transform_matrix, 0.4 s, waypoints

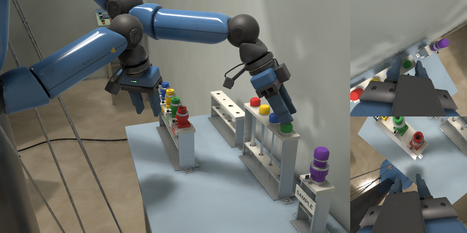R 305 -83 227, 19 24 -95, 78 -62 0, 40. L 614 -238 233, 40 -33 -85, -64 -77 0, 40. Base. Camera 192 -887 584, 20 88 -43, 97 -24 -4
right matrix: 0.592 0.784 0.189 0.305 0.747 -0.621 0.237 -0.083 0.303 0.001 -0.953 0.227; gripper: 0.040
left matrix: 0.656 -0.638 0.404 0.614 -0.545 -0.770 -0.332 -0.238 0.523 -0.003 -0.852 0.233; gripper: 0.040
base: 0.000 0.000 0.000

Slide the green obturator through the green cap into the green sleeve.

left matrix: 0.651 -0.644 0.401 0.614 -0.550 -0.765 -0.335 -0.237 0.523 -0.003 -0.853 0.210
